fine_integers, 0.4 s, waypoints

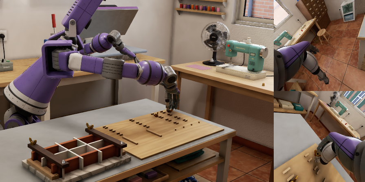R 620 -207 34, 0 0 -100, 49 87 0, 28, tips 15 25 124, 21 68 125, 4 68 125, -12 69 122. L 455 302 121, 0 0 -100, -100 0 0, 96, tips 15 12 123, 21 -106 124, 4 -106 125, -13 -107 122. Base. Camera 218 -2100 654, 12 96 -27, 99 -11 4
62006,-20692,3367,-7884,-30380,47,2812,1528,2518,12400,2088,6813,12539,402,6846,12525,-1231,6915,12179,45520,30175,12135,22225,-22190,-35,9600,1502,1197,12309,2110,-10565,12424,397,-10618,12530,-1255,-10692,12154,0,0,0

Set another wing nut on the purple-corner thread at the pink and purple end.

61981,-20704,2206,-7886,-30384,50,2823,1489,2520,12408,2085,6817,12537,404,6873,12523,-1228,6912,12181,45532,30166,12125,22225,-22190,-32,9600,1500,1196,12309,2112,-10563,12425,397,-10616,12531,-1257,-10692,12153,-9,-7,-1
